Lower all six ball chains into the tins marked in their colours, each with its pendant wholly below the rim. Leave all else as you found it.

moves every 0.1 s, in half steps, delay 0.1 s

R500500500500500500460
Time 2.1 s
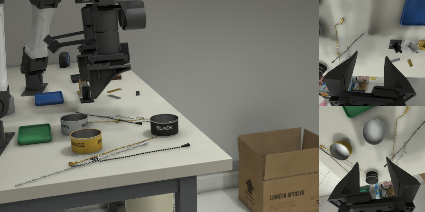C516 R459567517498600500489499599075 L443567577499600500491500600075

R501502508500502500460 L504500504500498500500
R502508522500504500460 L509500509500496500500
R504518552500508502479 L522500520500490500500
R508534588498514504500 L536500534500484500500
R511558612499518506500 L554500554500476500500
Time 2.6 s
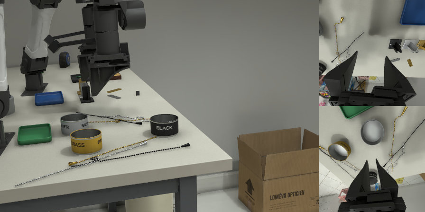C516 R458568522497600500490500599022 L445567579499600500489500599075

R516580619500524504500 L566500571500470500500
R518582603502524500500 L567500577500468500500
R517574575 L559498576500470500500
R512556549504518496500 L543498562500478500500
L529496545498484500500
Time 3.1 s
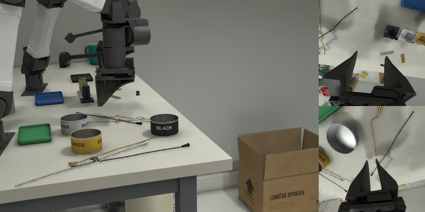C516 R459580538495600500498500600022 L457568592498600500470499595075

L517496528
L506496515498496498500
hold
R494514505498502504500
hold
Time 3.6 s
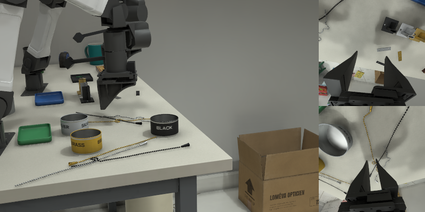C516 R460582539497600501501499600022 L459568595497600501465498594075

hold
R493520505498500504500
R493532505
R491546505498498504500 L500490500
R488556503
